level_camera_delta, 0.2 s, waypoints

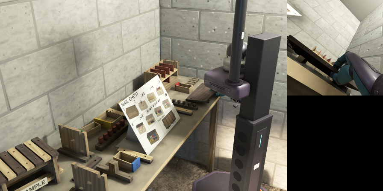R 443 891 1920, -81 32 49, -30 -95 13, 7, tips 15 33 123, 19 55 125, 4 55 124, -12 53 122, -27 52 109. Base. Camera 930, -1 43 90, 100 3 0

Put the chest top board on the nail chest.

R498475501512500513493t503527489i501485493m500493497r501495498l500501500 B500500500
